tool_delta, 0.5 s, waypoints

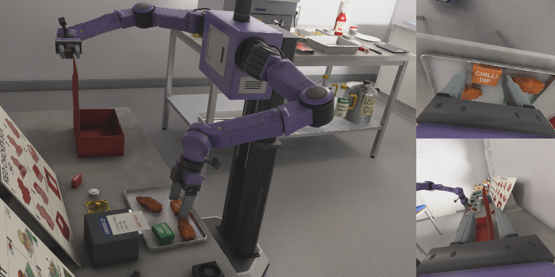R -443 499 1574, 33 2 -94, -94 3 -33, 42. L 11 737 1048, -15 99 -7, 38 -1 -92, 74. Base. Camera 1603, 6 44 90, 99 -13 0

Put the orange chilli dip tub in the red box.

R500500500500500499500 L500500500500500500482 B500500500
